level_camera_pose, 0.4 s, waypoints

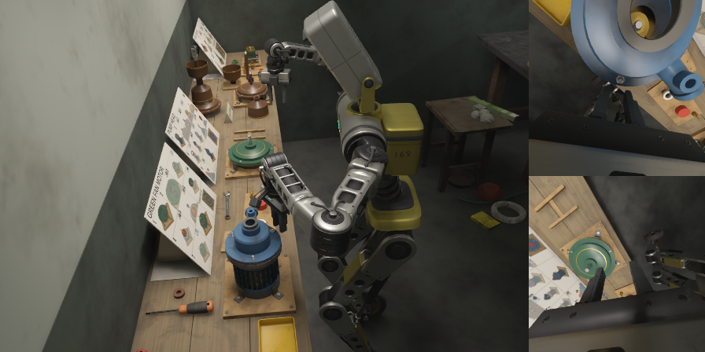R -9 782 1653, 0 100 0, 96 0 -26, 44. L -25 865 990, 0 100 0, -53 0 84, 24. Base. Camera 1064, -5 57 82, 100 8 0
R498695663500600500596500474044 L494716497500600500447500584024 B500500500

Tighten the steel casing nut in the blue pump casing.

R497695663500600500596500474044 L493716498500600500433500574019
